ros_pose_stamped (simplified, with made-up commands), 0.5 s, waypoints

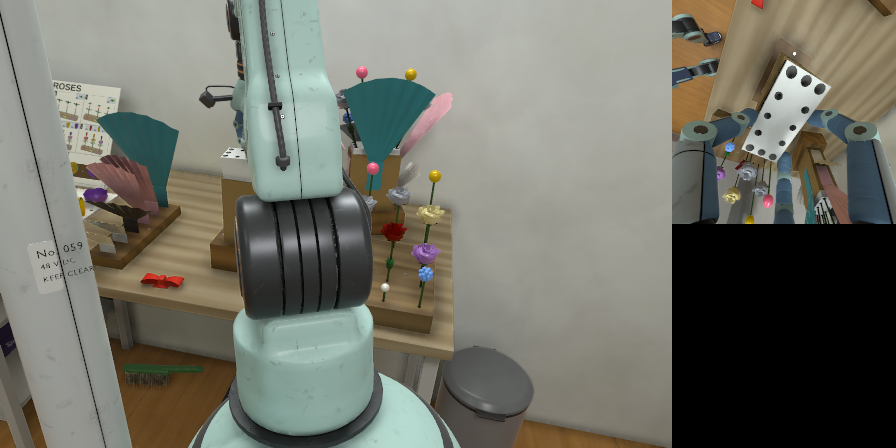R 470 -199 219, 3 -8 -100, 70 -71 8, 63, tips 0 -42 147, 33 19 147, -34 20 146. Base. Camera -376 212 570, 71 -51 -47, -55 -83 7
pose: {position: {x: 0.4698, y: -0.1985, z: 0.2192}, orientation: {x: 0.925, y: 0.377, z: -0.002, w: 0.042}}
gripper: {position: 0.0631}
thumb: {thumb_x: 0.0000, thumb_y: -0.0419, thumb_z: 0.1469}
index: {index_x: 0.0325, index_y: 0.0186, index_z: 0.1466}
middle: {middle_x: -0.0339, middle_y: 0.0198, middle_z: 0.1464}
base: {forward: 0.0000, left: 0.0000, turn_left: 0.000}

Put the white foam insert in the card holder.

pose: {position: {x: 0.4712, y: -0.2022, z: 0.2045}, orientation: {x: 0.926, y: 0.377, z: 0.002, w: 0.004}}
gripper: {position: 0.0609}
thumb: {thumb_x: 0.0000, thumb_y: -0.0404, thumb_z: 0.1467}
index: {index_x: 0.0324, index_y: 0.0174, index_z: 0.1463}
middle: {middle_x: -0.0336, middle_y: 0.0185, middle_z: 0.1463}
base: {forward: 0.0004, left: -0.0004, turn_left: -0.001}
